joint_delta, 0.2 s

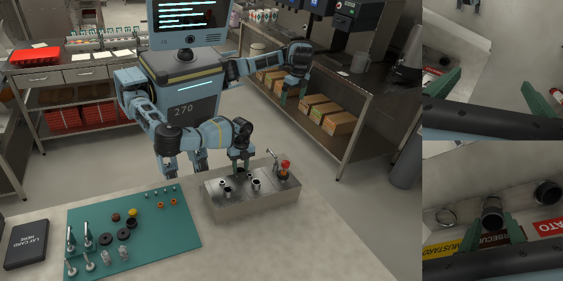R joints 97 4 -96 93 77 -86 105, 413 51 76, 14 -4 -99, 25 97 0, 41. L joints 133 75 -96 117 -71 108 -135, 342 383 297, 0 0 -100, 0 100 0, 110. Torso joints 502. Base. Camera 1089 -547 906, -67 44 -60, 54 84 2

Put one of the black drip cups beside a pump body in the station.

R488500490496488514480490 L499500499499499499499500 B500500500
